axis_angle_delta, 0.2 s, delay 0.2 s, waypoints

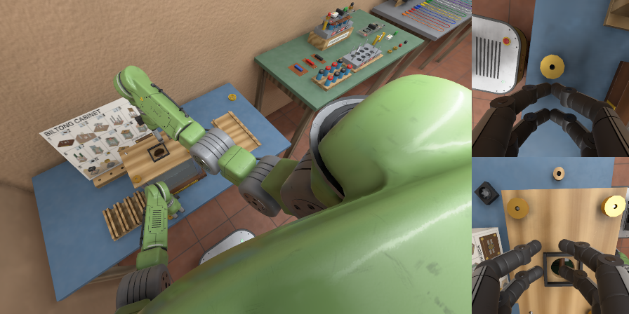R 611 -34 1058, 0 0 -100, -100 -2 0, 20, tips 19 -18 147, 18 18 147, -18 18 147, -18 -18 147. L 410 89 771, 0 0 -100, 98 19 0, 0, tips 19 7 146, 18 -6 146, -18 -6 146, -18 6 146. Base. Camera 88 -36 1674, 39 -27 -88, -56 -83 0

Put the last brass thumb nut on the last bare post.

right position: 0.0 0.0 0.1; rotation: -0.96 0.23 0.14 0.3; gripper: 2.0; thumb: 0.0 0.0 0.0; index: 0.0 0.0 0.0; middle: 0.0 0.0 0.1; ring: 0.0 0.0 0.0
left position: -0.3 1.4 2.0; rotation: 0.46 -0.73 0.50 0.4; gripper: 3.0; thumb: 0.0 1.7 0.0; index: 0.0 -1.8 0.0; middle: 0.0 -1.7 0.0; ring: 0.0 1.7 0.0
base: -0.1 0.0 0.0
